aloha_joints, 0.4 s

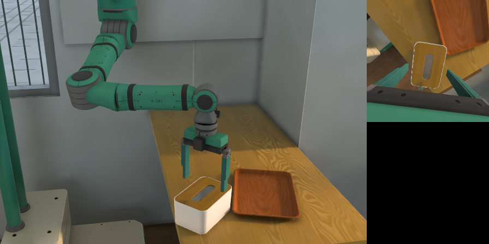R joints 111 77 -87 92 77 -93 -66, 291 -577 132, 0 0 -100, 72 -70 0, 128. Camera 40 -1680 804, 15 91 -39, 99 -16 0
[1.946, 1.341, -1.523, 1.610, 1.344, -1.627, -1.148, 1.00]

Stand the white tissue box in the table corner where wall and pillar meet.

[1.947, 1.300, -1.570, 1.581, 1.300, -1.574, -1.167, 1.00]
